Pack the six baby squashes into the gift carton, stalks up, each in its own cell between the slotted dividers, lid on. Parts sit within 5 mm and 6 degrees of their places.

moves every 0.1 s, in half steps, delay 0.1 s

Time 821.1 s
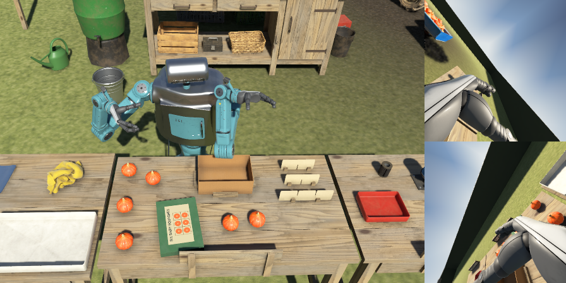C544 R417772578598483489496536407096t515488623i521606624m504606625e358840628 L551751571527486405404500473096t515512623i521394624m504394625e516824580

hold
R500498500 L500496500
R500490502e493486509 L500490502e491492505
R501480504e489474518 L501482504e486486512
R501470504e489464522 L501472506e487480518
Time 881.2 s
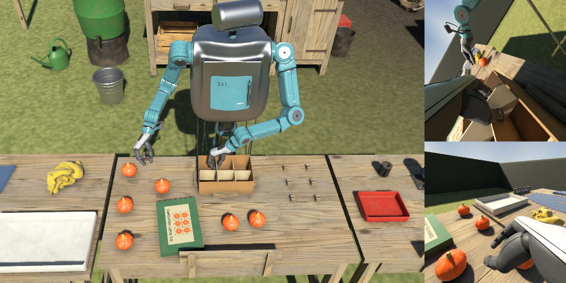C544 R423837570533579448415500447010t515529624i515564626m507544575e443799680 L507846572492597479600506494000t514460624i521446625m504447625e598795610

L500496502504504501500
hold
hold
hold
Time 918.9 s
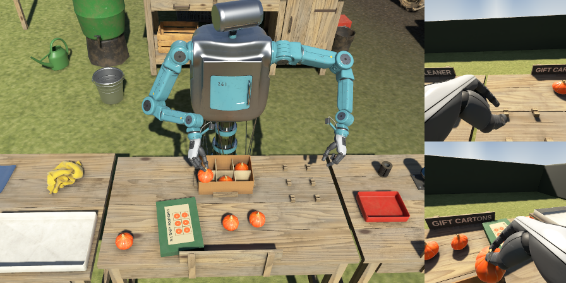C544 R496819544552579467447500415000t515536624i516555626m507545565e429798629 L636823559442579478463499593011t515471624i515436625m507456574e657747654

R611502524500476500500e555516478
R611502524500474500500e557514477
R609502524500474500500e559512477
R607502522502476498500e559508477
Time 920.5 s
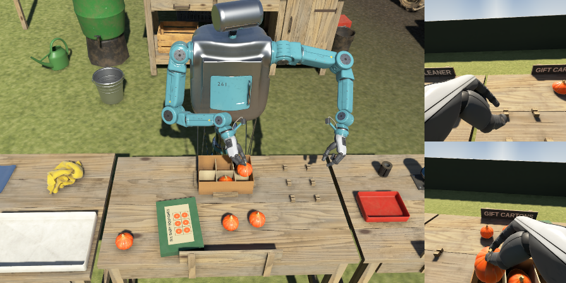C544 R538821555560579486476500403000t515536624i516555626m507545565e453803620 L636823559442579478463499593011t515471624i515436625m507456574e657747654

R500564500
R500578502e495506519
R500578502
R498568500
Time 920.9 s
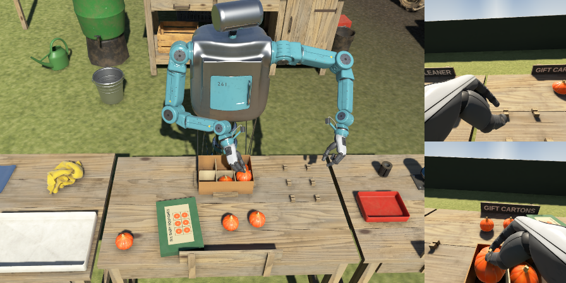C544 R539835555560579486476500403000t515536624i516555626m507545565e453804623 L636823559442579478463499593011t515471624i515436625m507456574e657747654

R500552500
R500532500
R500518500
hold
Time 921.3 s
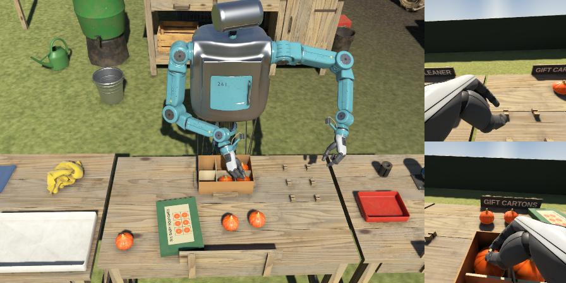C544 R539844555560579486476500403000t515536624i516555626m507545565e454805626 L636823559442579478463499593011t515471624i515436625m507456574e657747654

hold
hold
Rt501498500i500502500
Rt501499499
Rt502499499
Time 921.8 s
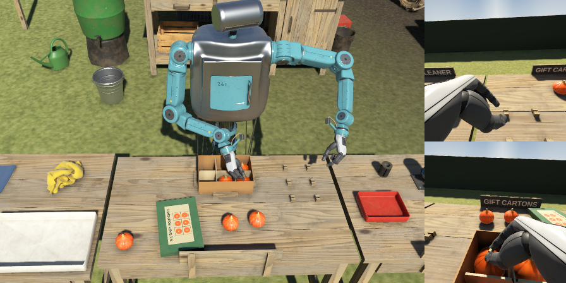C544 R539845554560579486476500403001t516535624i516556626m507545565e454805626 L636823559442579478463499593011t515471624i515436625m507456574e657747654

Rt501498499i499502500
Rt500496500
Rt498494501
Ri500502500
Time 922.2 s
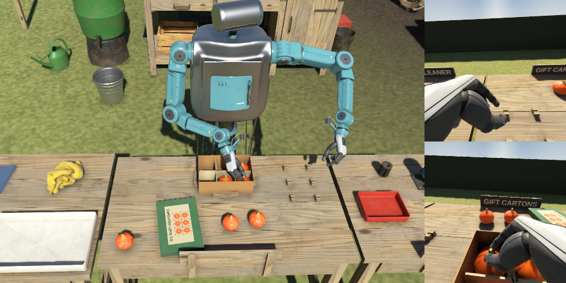C544 R538845554560579486476500403005t517532624i516558626m507545565e454805626 L636823559442579478463499593011t515471624i515436625m507456574e657747654

hold
hold
Ri501503500
Le497512509
Ri501503500 Le494522517
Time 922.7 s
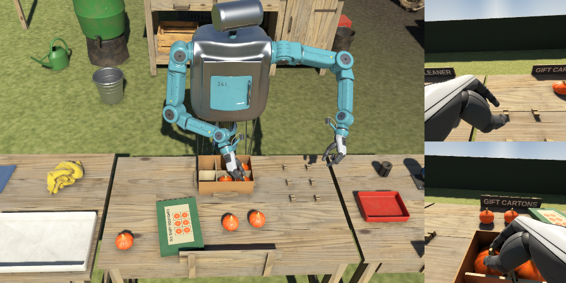C544 R538845555560579486476500403009t515528625i516560626m507545565e454805626 L636823559442579478463499593011t515471624i515436625m507456574e657747654

Ri501503500 Le492530517
Le489538522
Ri502503500 Le483548525
R500498500t500501500i498501500m500499509 L496500499e483546521
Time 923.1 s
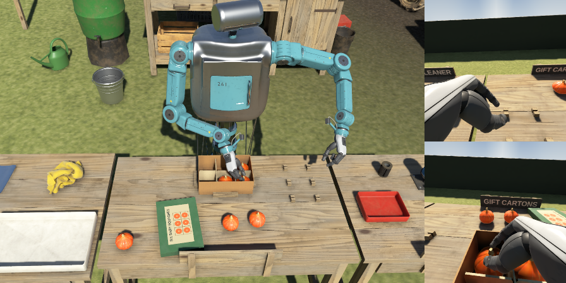C544 R538845555560579486476500403011t515528625i517564626m507545565e454806626 L636823559442579478463499593011t515471624i515436625m507456574e655753657

R498488502 L487502492500498500500e492522503
R496474503m500499508 L473504482500496500500e503498481
R490456500m500500502 L453506469500492500500e501502469
R482444501m500500501 L435508459500490500500e482546476
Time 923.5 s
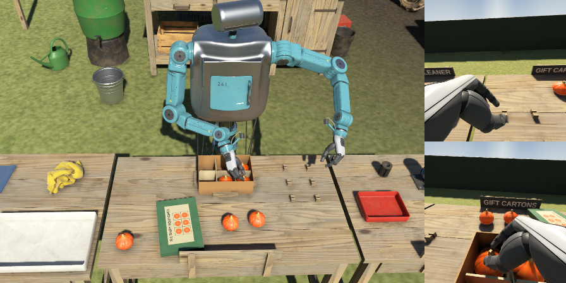C544 R538842555560579485476500403010t515529625i516565626m507543573e453805626 L633823557443579477462499592011t515471624i515436625m507456574e654759658

R460444502 L420510449500488500500
R436454502e437486497 L410512443500486498500
R411468501500502500500e418480506 L406510437500484498500
R395480500500504500500e407474516 L404510438500482498500
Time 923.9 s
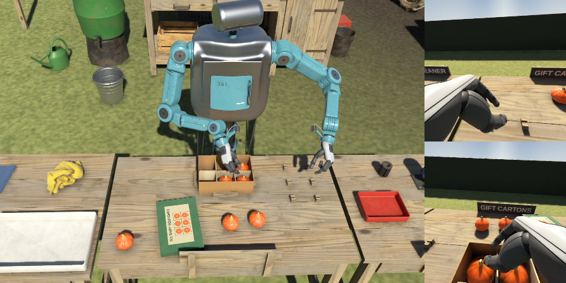C544 R530831555560579485476500403010t515529625i515565626m507543574e445803625 L617825547445579473455499589011t515471624i515436625m507456574e646775653

R387488501e403466525 L406510437498482500500
R387488501500502500500e403458527 L404512438498484500500
R387486501500504500500e405450526 L404512438500486498500
R387488501e407442528 L404514438500484498500
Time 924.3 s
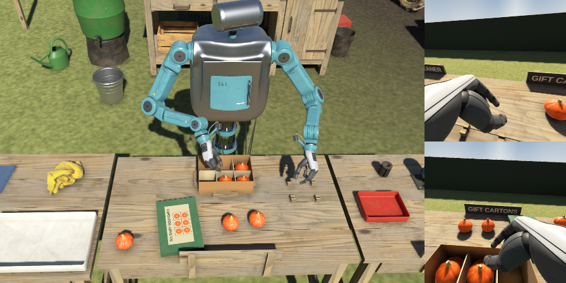C544 R507828555559579484474500403010t515529625i515565626m507543574e425797629 L597827534448578466444499583011t515471624i515436625m507456574e627794641

R385488501500504500500e411432529 L406514439500484500500
R385486501e415424529 L406518439500484500500
R387488501500504500500e424418530 L406524441500484500500e404510440
R389488501e431414527 L407530443500484500500e426494436
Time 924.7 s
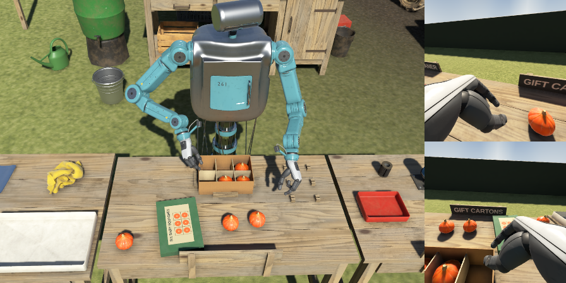C544 R484825555559579482472500404010t515529625i515565626m507543574e407783635 L578830520452579461435499576011t515471624i515436625m507456574e605802628

R403488500500502500500e447420522 L420528451498488498500e450482439
R421490500500502500500e462434516 L437524461498490498500e468480446
R449494500e477458509 L464516475500494500500e482484462
R476498500500502500500e488478504 L484508488500496500500e495490479
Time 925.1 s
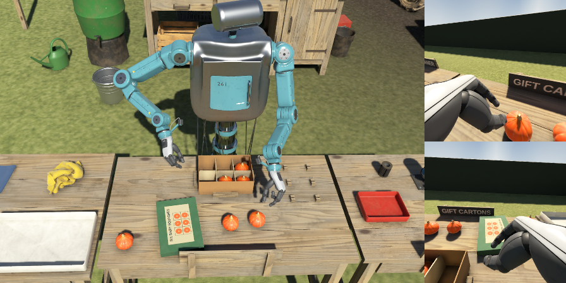C544 R463823555559579481470500405010t515529625i515565626m507543574e395767639 L561836509457579456429500570011t515471624i515436625m507456574e593799615

R492500501 L495504497
hold
hold
L500500500
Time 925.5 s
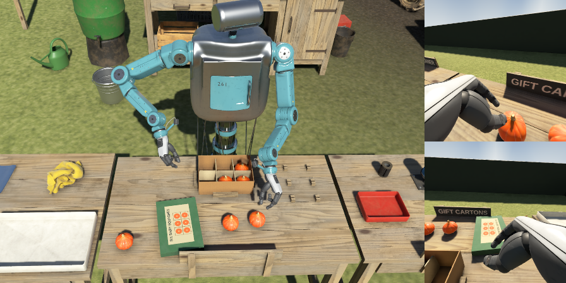C544 R460822555559579481469500405010t515529625i515565626m507543574e394764640 L559837508458579455427500569011t515471624i515436625m507456574e593798613

hold
L498504498
L491514493
L482526487
L473538480
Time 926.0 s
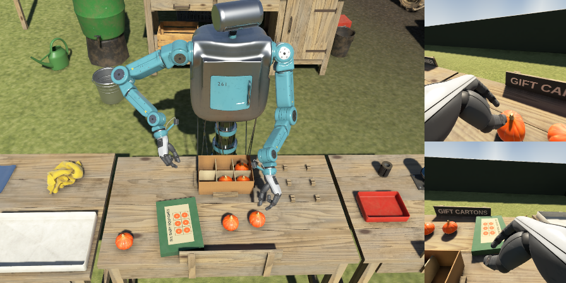C544 R460822555559579481469500405010t515529625i515565626m507543574e394764640 L558839507457579455427500569011t515471624i515436625m507456574e592798612

L471538480
L478528485
L489514492
hold
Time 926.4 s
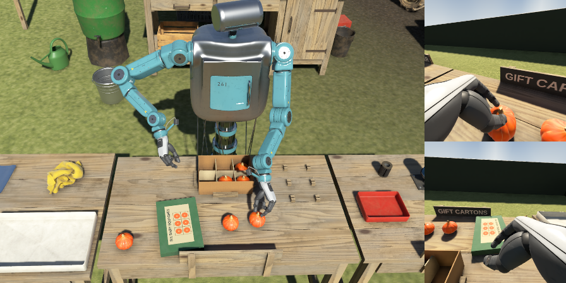C544 R460822555559579481469500405010t515529625i515565626m507543574e394764640 L553846503457579455428500569011t515471624i515436625m507456574e584796608

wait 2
Lt500496500i501504500
hold
Li501504500
Lt500497500i500504500
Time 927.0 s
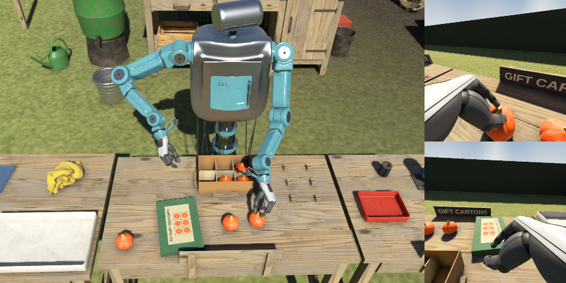C544 R460822555559579481469500405010t515529625i515565626m507543574e394764640 L553846503458579455427500569007t515469624i516438625m507456574e584795608

Li500504500
Lt500497500i500504500
Li500505500
Lt499497500i500505500
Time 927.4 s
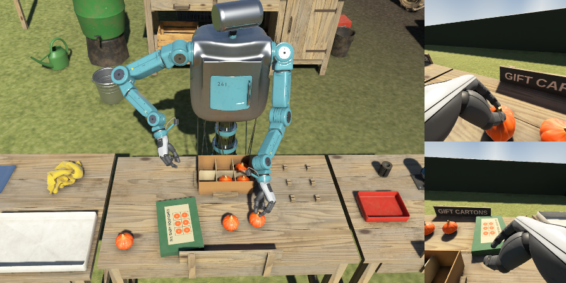C544 R460822555559579481469500405010t515529625i515565626m507543574e394764640 L553846503458579455427500569002t516466624i516442625m507456574e584795608

Lt499497501i500499500
Lt500498499i501503498m500500499
Lt501495498i501507497m500500497
hold
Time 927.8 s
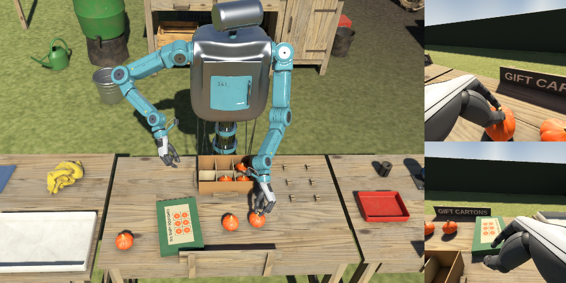C544 R460822555559579481469500405010t515529625i515565626m507543574e394764640 L553846503458579455427500569000t515464624i516443625m507456574e584795608

L500496500t501495498m500500497
L500488500m500500497
L500474500m500500497
L500456500m500500497
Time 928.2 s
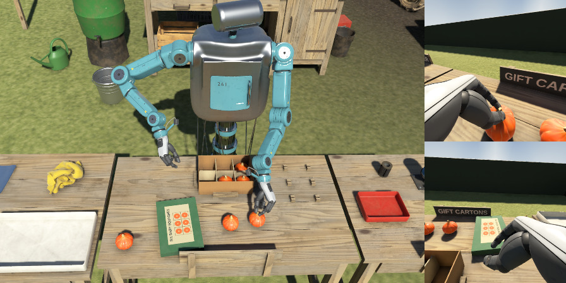C544 R460822555559579481469500405010t515529625i515565626m507543574e394764640 L553845503458579455427500569000t516465624i516445625m507456570e584796608

L500440500
L500430500t501494499m500500497e519496495
L500426500e519492491
L500426500e526488484
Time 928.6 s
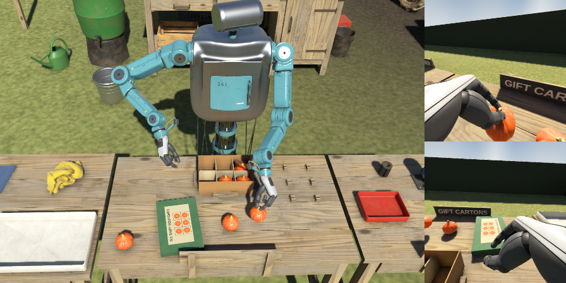C544 R460822555559579481469500405010t515529625i515565626m507543574e394764640 L553834503458579455427500569000t516465624i516445625m507456568e587795608

L493430509500504500500m500499498e532486485
L481442523500512500500e537488492
L466456544500520500500e535498507
L451476566500528500500
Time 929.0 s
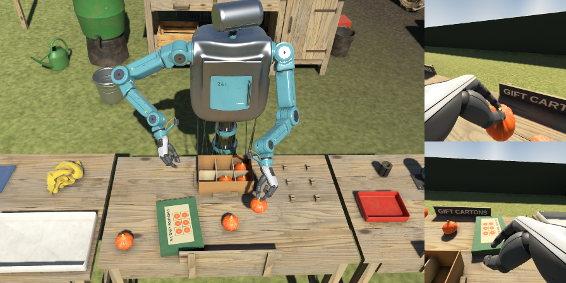C544 R460822554559579481469500405010t515529625i515565626m507543574e394764640 L551820505456579457430500571000t516465624i516445625m507455565e593793606

R500500500 L439492580500536500500
L434500587502538502500
L432504589502538502500
L432504589500538500500e520510527
